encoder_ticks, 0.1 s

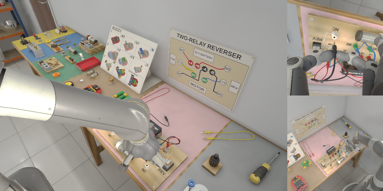R joints 78 -1 54 128 1 50 -143, 462 -131 945, 22 6 -97, -12 99 3, 3, tips 0 -15 157, 30 95 176, 0 11 160, -30 95 176. Torso joints 649. Base. Camera 212 -388 1553, 52 54 -66, 70 -72 -3
2937,2034,2664,3508,2058,2614,418,3,0,-15,157,30,95,176,0,11,160,-30,95,176,649,0,0,2048

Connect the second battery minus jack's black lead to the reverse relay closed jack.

2931,2055,2666,3517,2045,2585,443,0,0,-6,152,30,96,175,0,-6,150,-30,95,176,649,0,0,2048
